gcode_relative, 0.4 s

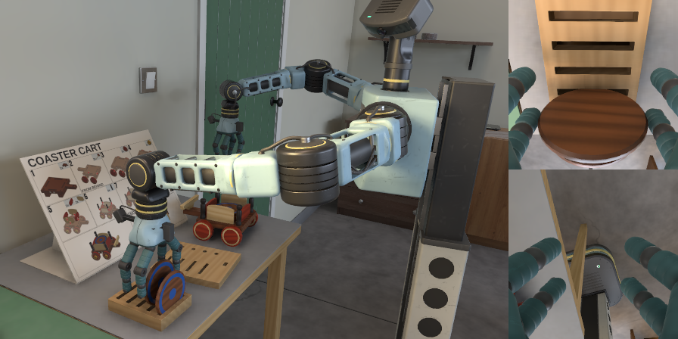R 561 -223 159, 1 -1 -100, -30 -95 0, 47, tips 19 -32 131, 19 32 131, -19 31 131, -19 -31 131. L 477 445 76, 0 0 -100, -18 -98 0, 86, tips 19 51 132, 19 -51 131, -19 -52 131, -19 52 131. Base. Camera 91 1117 533, 26 -92 -28, -96 -28 5

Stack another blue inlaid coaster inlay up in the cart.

T1 G91 G1 X0.0 Y0.0 Z0.0 A0.0 B0.0 C0.0 S46.8
T2 G91 G1 X17.3 Y-3.3 Z-1.2 A-0.8 B-5.6 C0.0 S86.2
T2 M100 (middle) 0.0 1.4 0.5
T2 M100 (ring) 0.0 -1.2 -0.4
